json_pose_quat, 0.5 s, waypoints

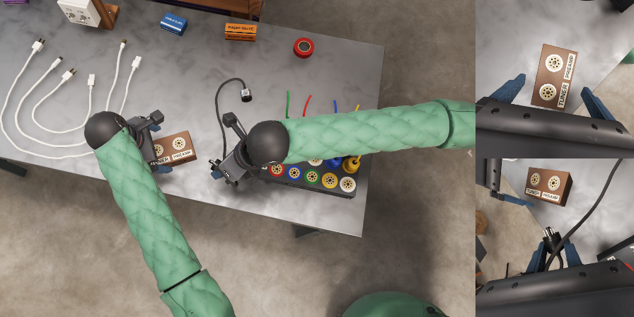R 910 281 137, 23 41 -88, 29 -90 -34, 32. L 1056 380 75, -9 -36 -93, -97 25 -1, 110. Camera 716 365 967, 23 -15 -96, -54 -84 1
{"right": {"position": [0.910, 0.281, 0.137], "rotation": [0.192, -0.963, -0.120, -0.145], "gripper": 0.032}, "left": {"position": [1.056, 0.380, 0.075], "rotation": [0.146, 0.602, -0.776, 0.117], "gripper": 0.110}}

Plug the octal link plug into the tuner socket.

{"right": {"position": [0.910, 0.282, 0.137], "rotation": [0.193, -0.963, -0.120, -0.146], "gripper": 0.022}, "left": {"position": [1.059, 0.380, 0.025], "rotation": [0.142, 0.601, -0.779, 0.105], "gripper": 0.077}}
